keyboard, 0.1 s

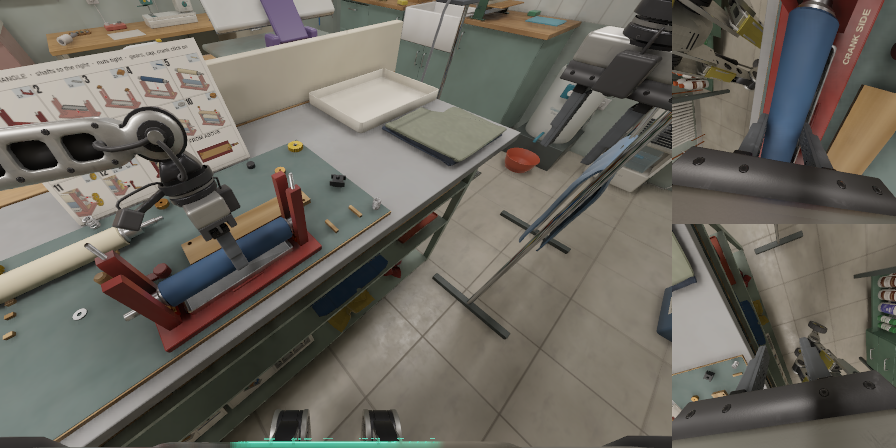R 329 189 302, 0 100 0, 57 0 -82, 43. L -175 355 228, 23 94 -25, -61 34 72, 43. Base. Head 0 50. Camera 1307, 0 77 64, 100 0 0

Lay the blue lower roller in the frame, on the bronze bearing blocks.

L> f1 x10
